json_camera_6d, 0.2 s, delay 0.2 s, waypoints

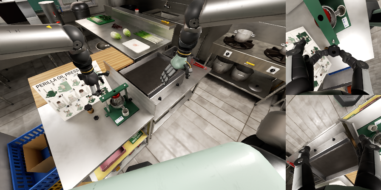R 184 -93 583, 0 63 78, -97 18 -15, 126, tips 0 -75 145, 23 74 147, 0 74 147, -23 74 147. L -264 -22 609, 0 63 77, 18 76 -62, 26, tips 0 24 144, 23 -78 145, 0 -20 145, -23 -78 145. Base. Camera 727, 0 -63 -78
{"right": {"position": [0.184, -0.093, 0.583], "rotation": [0.236, 0.754, -0.613, -0.972, 0.183, -0.149], "gripper": 0.126, "thumb": [0.000, -0.075, 0.145], "index": [0.023, 0.074, 0.147], "middle": [0.000, 0.074, 0.147], "ring": [-0.023, 0.074, 0.147]}, "left": {"position": [-0.264, -0.022, 0.609], "rotation": [0.983, -0.138, 0.118, 0.181, 0.760, -0.624], "gripper": 0.026, "thumb": [0.000, 0.024, 0.144], "index": [0.023, -0.078, 0.145], "middle": [0.000, -0.020, 0.145], "ring": [-0.023, -0.078, 0.145]}, "base": [0.000, 0.000, 0.000]}

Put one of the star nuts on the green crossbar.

{"right": {"position": [0.183, -0.093, 0.583], "rotation": [0.236, 0.755, -0.612, -0.972, 0.183, -0.149], "gripper": 0.126, "thumb": [0.000, -0.075, 0.145], "index": [0.023, 0.074, 0.147], "middle": [0.000, 0.074, 0.147], "ring": [-0.023, 0.074, 0.147]}, "left": {"position": [-0.253, -0.019, 0.615], "rotation": [0.971, -0.184, 0.156, 0.241, 0.750, -0.616], "gripper": 0.011, "thumb": [0.000, 0.000, 0.134], "index": [0.023, -0.078, 0.145], "middle": [0.000, 0.014, 0.128], "ring": [-0.023, -0.078, 0.145]}, "base": [0.000, 0.000, 0.000]}
